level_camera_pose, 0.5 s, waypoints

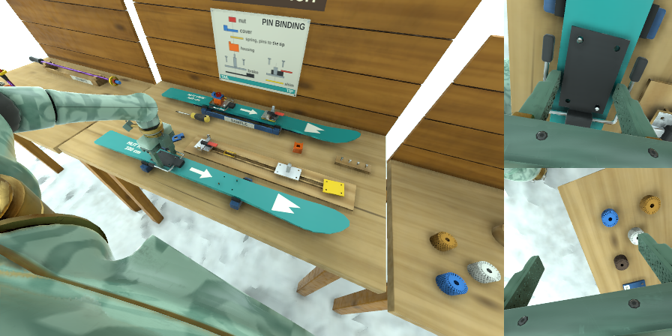R 523 320 78, 0 100 -1, 49 1 87, 110. L -318 521 480, -1 100 -1, 40 1 92, 62. Base. Head 28 51. Camera 578, 0 77 64, 100 0 0
R631580269500600499549501587110 L421630370499600499540501592062 B500500500 E500500

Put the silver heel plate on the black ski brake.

L421626370499600499540501592062
